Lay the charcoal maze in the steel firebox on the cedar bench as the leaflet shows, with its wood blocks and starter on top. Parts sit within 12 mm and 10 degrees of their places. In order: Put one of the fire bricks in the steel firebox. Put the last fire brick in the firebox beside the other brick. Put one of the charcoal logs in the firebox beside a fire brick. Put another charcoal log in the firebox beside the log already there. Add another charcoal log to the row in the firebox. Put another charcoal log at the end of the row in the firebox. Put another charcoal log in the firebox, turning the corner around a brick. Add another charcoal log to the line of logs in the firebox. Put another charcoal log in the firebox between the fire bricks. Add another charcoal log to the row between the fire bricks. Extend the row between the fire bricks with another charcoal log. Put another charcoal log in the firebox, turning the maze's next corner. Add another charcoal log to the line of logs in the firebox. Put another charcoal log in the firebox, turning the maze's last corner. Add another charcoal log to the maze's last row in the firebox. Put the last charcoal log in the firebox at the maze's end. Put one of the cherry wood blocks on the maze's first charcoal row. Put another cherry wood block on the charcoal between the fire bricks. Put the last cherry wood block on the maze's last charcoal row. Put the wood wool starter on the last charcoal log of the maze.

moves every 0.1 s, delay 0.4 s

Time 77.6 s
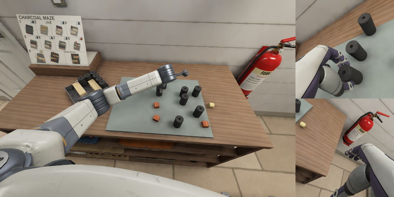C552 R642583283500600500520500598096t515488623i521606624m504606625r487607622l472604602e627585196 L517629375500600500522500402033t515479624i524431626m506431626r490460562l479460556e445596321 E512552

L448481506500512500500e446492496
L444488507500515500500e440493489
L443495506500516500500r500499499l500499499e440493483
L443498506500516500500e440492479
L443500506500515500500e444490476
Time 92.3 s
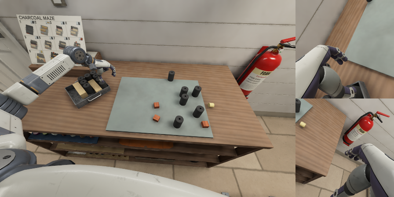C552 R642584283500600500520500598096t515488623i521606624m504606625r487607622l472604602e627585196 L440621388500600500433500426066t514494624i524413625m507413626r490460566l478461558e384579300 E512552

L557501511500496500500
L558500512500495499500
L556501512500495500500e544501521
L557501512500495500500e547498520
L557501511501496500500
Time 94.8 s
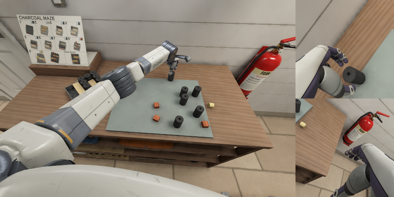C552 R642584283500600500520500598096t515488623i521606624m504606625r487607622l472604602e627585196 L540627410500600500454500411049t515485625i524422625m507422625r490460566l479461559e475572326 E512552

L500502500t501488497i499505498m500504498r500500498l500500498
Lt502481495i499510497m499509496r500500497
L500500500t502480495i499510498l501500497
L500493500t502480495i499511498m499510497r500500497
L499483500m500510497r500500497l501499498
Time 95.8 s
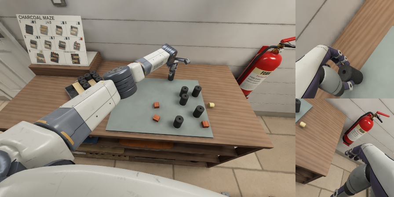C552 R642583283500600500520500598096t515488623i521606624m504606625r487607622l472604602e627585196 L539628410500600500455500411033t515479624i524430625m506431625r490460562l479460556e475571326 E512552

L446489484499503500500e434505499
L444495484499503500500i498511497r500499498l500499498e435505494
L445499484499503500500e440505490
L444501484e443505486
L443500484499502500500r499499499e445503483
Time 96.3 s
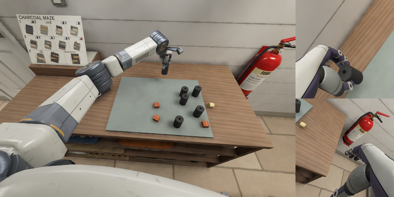C552 R642583283500600500520500598096t515488623i521606624m504606625r487607622l472604602e627585196 L524612406500600501453500412033t515479624i524430625m506431625r490459558l479460553e448571331 E512552

L443500484499503500500e446502479
L444500484499503500500e449499477
L444500484499503500500
L444500484
L445500484500502500500
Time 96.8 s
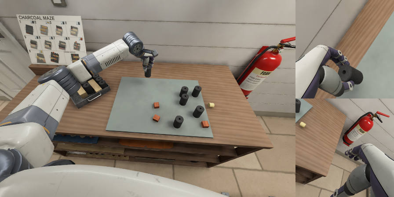C552 R642583283500600500520500598096t515488623i521606624m504606625r487607622l472604602e627585196 L496611397500600500450500413033t515479624i524430625m506431625r490458556l478459551e418574326 E512552

L445500484500503500500
L444500484500503500500
L444500484499503500500
L445499484
L445500484499502500500
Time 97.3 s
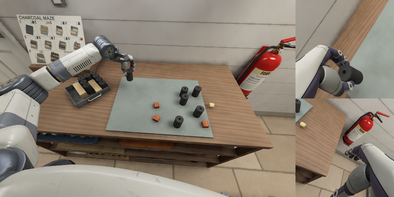C552 R642584283500600500520500598096t515488623i521606624m504606625r487607622l472604602e627585196 L468611389500600500446500416033t515479624i524430625m506431625r490458556l478459551e394573313 E512552

L445500484500502500500
L444500484500503500500
L446499485
L448500486
L459500488500501500500
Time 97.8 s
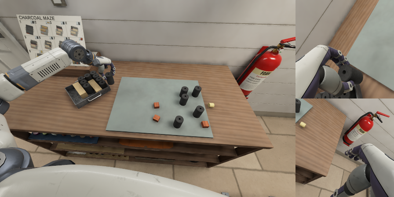C552 R642584283500600500520500598096t515488623i521606624m504606625r487607622l472604602e627585196 L440611380500600500442500418033t515479624i524430625m506431625r490458556l478459551e376567295 E512552

L471500492
L485500496
L495499499499500500500
hold
hold
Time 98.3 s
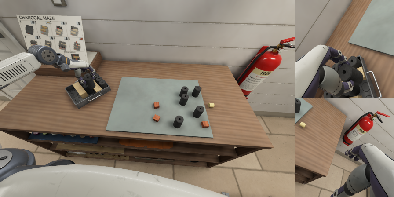C552 R642584283500600500520500598096t515488623i521606624m504606625r487607622l472604602e627585196 L414611373500600501440501420033t515479624i524430625m506431625r490458556l478459551e367558279 E512552

L500500500
L500503500
L500509500
L500517500
L500525500
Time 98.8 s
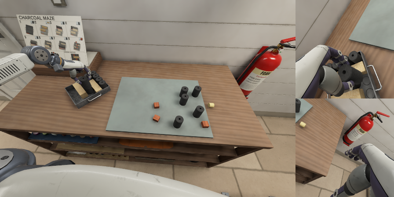C552 R642584283500600500520500598096t515488623i521606624m504606625r487607622l472604602e627585196 L410611372500600500439500420033t515479624i524430625m506431625r490458556l478459551e366557277 E512552

L500529500500500499500
L500531500
L500528500
L500524500
L501518500
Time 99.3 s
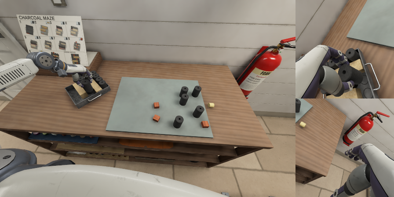C552 R642584283500600500520500598096t515488623i521606624m504606625r487607622l472604602e627585196 L410619372500600500440500420033t515479624i524430625m506431625r490458556l478459551e366558278 E512552

L501514500
L500508500
hold
hold
Lt500485497i499509498m500507498
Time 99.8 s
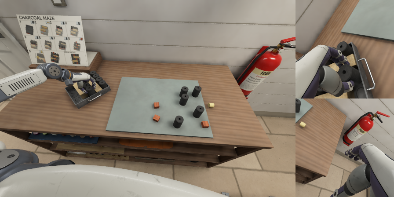C552 R642584283500600500520500598096t515488623i521606624m504606625r487607622l472604602e627585196 L410631372501600500439501420033t515479624i524430625m506431625r490458556l478459551e367562280 E512552

Lt500495499i500503499m500502499
L500499500t500501500i500499500m500499500
L500497500t500503500i500497500m500497500
L502489499t500505500i500495500m500495500
L506480497t500515500i499483500m500482500r500500503l500500503
L522478491500502500500t500513500i500486500m500485500r500501503l500501503
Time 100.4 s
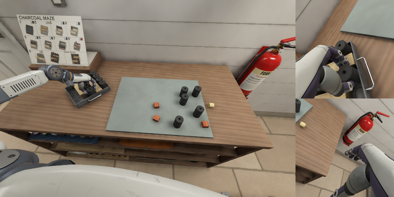C552 R642584283500600500520500598096t515488623i521606624m504606625r487607622l472604602e627585196 L410633372501600500440501420034t515480624i524430625m506431625r490458556l478459551e367563280 E512552

L540481484500504500500t500507500r500502507l501502506
L552488479500507500500i500498500r500500504l500501504e501498504
L555493478500510500500r500500503l500500503e504502509
L556497478500512500500r500500502l500500502
L556500477500513500500r500500502
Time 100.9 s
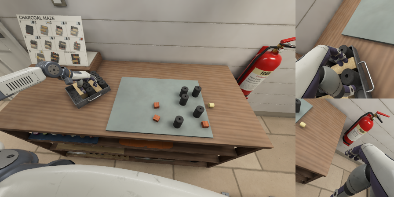C552 R642584283500600500520500598096t515488623i521606624m504606625r487607622l472604602e627585196 L414626371501600500439501421062t515493624i524415626m506415625r490458558l478459553e367560279 E512552

L555501477500513500500r500500502
L555500478500512500500r500500502l501500501
L556500478499512500500
L556500477499512500500r500501501
L555500477500512500500l500501501e522516527
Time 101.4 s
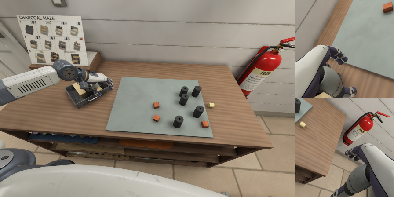C552 R642584283500600500520500598096t515488623i521606624m504606625r487607622l472604602e627585196 L441623360500600500426501432065t515493624i524413626m506413625r490459564l478460558e369563283 E512552

L556500477500513500500
L556500478500513500500
L555500477500512500500
L556500477500512500500
L555500478500512500500
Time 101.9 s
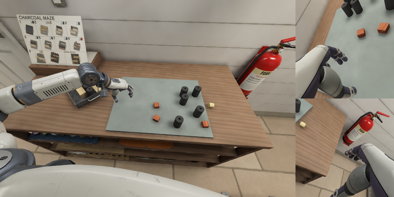C552 R642583283500600500520500598096t515488623i521606624m504606625r487607622l472604602e627585196 L469623348500600500414500450065t515493624i524413626m506413625r490460566l479461559e377572295 E512552

L556500478500513500500
L556500477500513499500
L556500477500512499500
L556500477500512500500e552509521
L554500478500510500500e552505519
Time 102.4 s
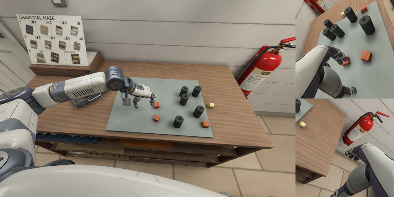C552 R642583283500600500520500598096t515488623i521606624m504606625r487607622l472604602e627585196 L497623337499600500405499469065t515493624i524413626m506413625r490460566l478461560e395581310 E512552

L552500479500508500500
L542500483500505500500
L530499487
L515500494501501499500
hold
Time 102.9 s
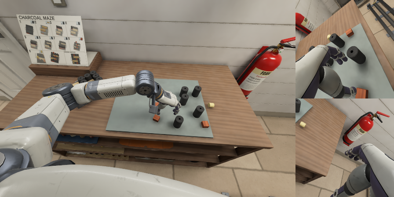C552 R642583283500600500520500598096t515488623i521606624m504606625r487607622l472604602e627585196 L525623326499600500400499490065t515493624i524413626m506413625r490460566l478461560e420587321 E512552

L500500500
hold
hold
L500510500t500488500i500511500m500512500
L500519501
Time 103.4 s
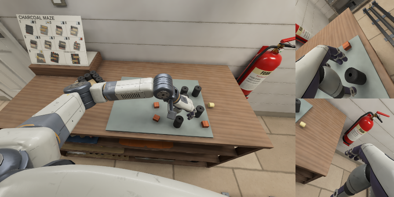C552 R642583283500600500520500598096t515488623i521606624m504606625r487607622l472604602e627585196 L539623321500600500400500495065t515493624i524413626m506413625r490460566l478461560e434588324 E512552

L500522501t500489500i500511500m500512500
L500517500t500490500i500513500m500512500
L500510500t500491500i500512500m500511500
Lt500494500i500506500m500505500
Lt501496499i499502499m500501499
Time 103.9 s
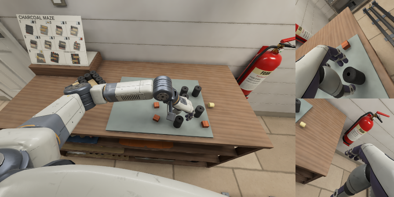C552 R642583283500600500520500598096t515488623i521606624m504606625r487607622l472604602e627585196 L539626321500600500400500495049t515485625i524421626m506422625r490460566l478461560e433590323 E512552

L499502500t502488497i499505498m500504498r500499498l501499498
Lt502480495i498509497m500508496r500500497
L499500500t502480495i498510497m500509497l501499497
L499494500t502479495i498512497m499511497r500500497
L499484500r500500497l501500498
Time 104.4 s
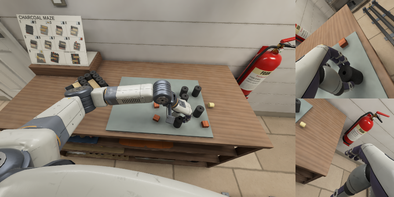C552 R642583283500600500520500598096t515488623i521606624m504606625r487607622l472604602e627585196 L539630321500600501400500495035t515480625i524430626m506430626r490460566l478461560e433592322 E512552

L494470502l500500498
L486461505m500510497r500500497l500500498
L472462509500501500500
L460470513499503500500t501479495r500499497l500499498
L451480516499505500500
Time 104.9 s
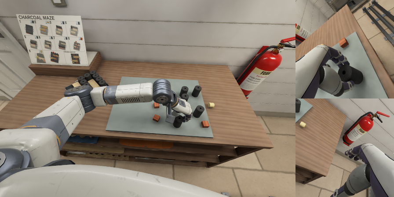C552 R642583283500600500520500598096t515488623i521606624m504606625r487607622l472604602e627585196 L538628321500600500400500495033t515479624i524430625m506431625r490460562l479460556e433591322 E512552

L448488517500506500500
L446495517500507500500r500499498l500499498
L446498517500507501500
L447500517499507501500e458487480
L446500518499506500500r499499499e460486478
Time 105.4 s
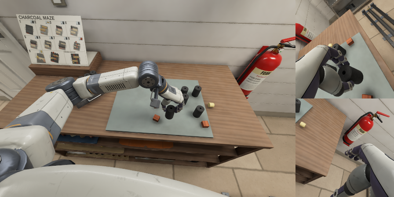C552 R642583283500600500520500598096t515488623i521606624m504606625r487607622l472604602e627585196 L523612326500600500400500499033t515479624i524430625m506431625r490459558l478459553e419582323 E512552

L446500518500506500500
L446500518500507500500
L446500517500507501500
L446500517500507501500
L445500518500507501500
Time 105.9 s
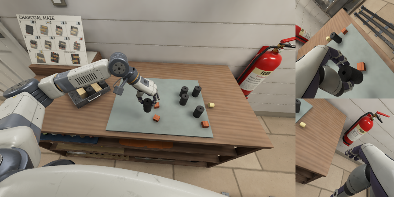C552 R642583283500600500520500598096t515488623i521606624m504606625r487607622l472604602e627585196 L496611334500600500401500510033t515479624i524430625m506431625r490458556l478458551e396577313 E512552

L447500518500507500500
L447500517499506500500
L446500517500506501500
L446500517500507501500e490489490
L446500517500507501500
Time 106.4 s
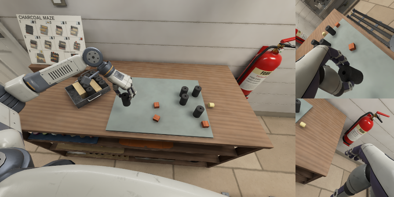C552 R642583283500600500520500598096t515488623i521606624m504606625r487607622l472604602e627585196 L469611343500600501402500522033t515479624i524430625m506431625r489458556l478458551e382571302 E512552

L446499518500507501500
L446500518500507501500
L447500517500507500500
L447500517500506500500
L448499517500505501500
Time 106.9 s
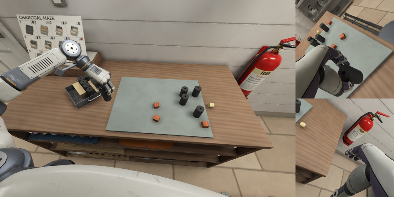C552 R642584283500600500520500598096t515488623i521606624m504606625r487607622l472604602e627585196 L441611351500600500406500533033t515479624i524430625m506431625r489458556l478458551e376567295 E512552

L451500516500504501500t500479495r500499500
L462500513
L473500510500501501500
L487500505
hold
